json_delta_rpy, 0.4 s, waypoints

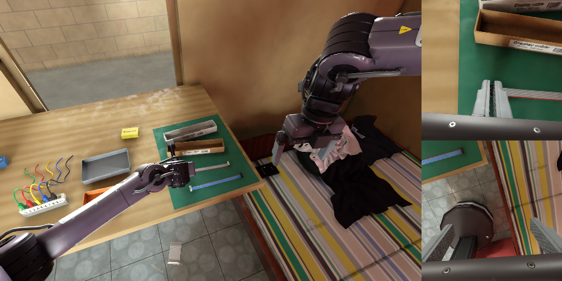R 444 -277 264, 0 0 -100, 0 -100 0, 110. L 632 35 22, 64 4 -77, 6 -100 0, 5. Camera 136 -13 669, 69 -10 -71, -15 -99 0

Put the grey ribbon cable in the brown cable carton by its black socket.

{"right": {"position": {"x": 0.1, "y": 0.0, "z": 0.2}, "rotation": {"roll": -0.1, "pitch": -0.1, "yaw": 0.0}}, "left": {"position": {"x": 2.9, "y": -14.4, "z": 51.9}, "rotation": {"roll": -0.3, "pitch": -0.3, "yaw": 0.3}, "grip": 0.00}}
